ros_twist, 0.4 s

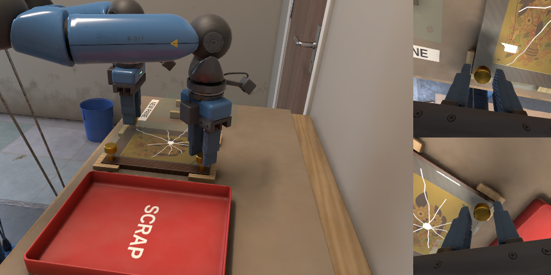R 569 -71 67, 0 0 -100, 70 -72 0, 35. L 382 68 67, 0 0 -100, 3 -100 0, 35. Base. Camera 622 -622 401, -8 88 -47, 99 11 5

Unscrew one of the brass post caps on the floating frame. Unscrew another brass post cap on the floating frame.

right_twist: {linear: {x: 0.002, y: 0.000, z: -0.006}, angular: {x: 0.00, y: 0.00, z: 0.00}}
right_gripper: {position: 0.015}
left_twist: {linear: {x: -0.001, y: 0.001, z: -0.005}, angular: {x: 0.00, y: 0.00, z: 0.00}}
left_gripper: {position: 0.015}
cmd_vel: {linear: {x: 0.000, y: 0.000}, angular: {z: 0.000}}
